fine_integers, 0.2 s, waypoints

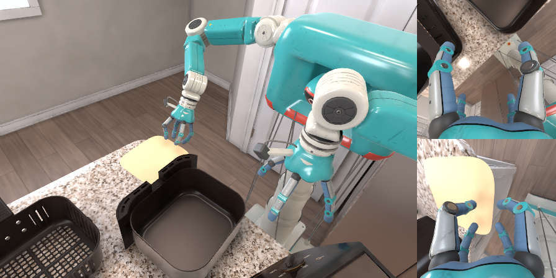R 372 -375 931, 47 7 -88, -73 59 -34, 51, tips 0 -32 123, 32 0 123, 0 33 124, -32 0 123. L 472 93 1157, 0 0 -100, 0 -100 0, 126, tips 0 73 123, 73 0 123, 0 -73 123, -73 0 123. Camera 831 162 1543, -59 -48 -65, -69 72 9
37226,-37508,93116,-12211,23667,-2195,5119,0,-3201,12318,3245,0,12328,0,3258,12366,-3238,0,12296,47202,9340,115666,31408,10,-11,12610,0,7274,12311,7281,0,12307,0,-7281,12308,-7281,0,12308

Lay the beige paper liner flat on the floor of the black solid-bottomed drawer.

36971,-37547,91664,-11469,22502,-2685,5140,0,-3215,12327,3214,0,12333,0,3239,12374,-3195,0,12314,46959,10198,115833,31418,20,-22,12610,0,7274,12311,7281,0,12307,0,-7281,12307,-7280,0,12308
